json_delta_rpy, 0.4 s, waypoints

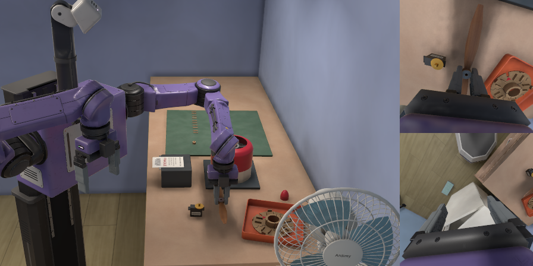R 375 -199 1137, 0 0 -100, 0 100 0, 94. L 461 248 863, 0 0 -100, 78 63 0, 21. Base. Camera 1163 -920 1803, -50 74 -45, 82 58 3

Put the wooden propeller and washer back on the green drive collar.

{"right": {"position": {"x": -0.1, "y": 0.1, "z": 0.0}}, "left": {"position": {"x": -14.5, "y": 32.0, "z": 104.6}, "rotation": {"roll": 0.0, "pitch": 0.0, "yaw": -0.5}, "grip": 0.17}, "base": {"forward": -0.3, "left": 0.0, "turn_left": 0.0}}
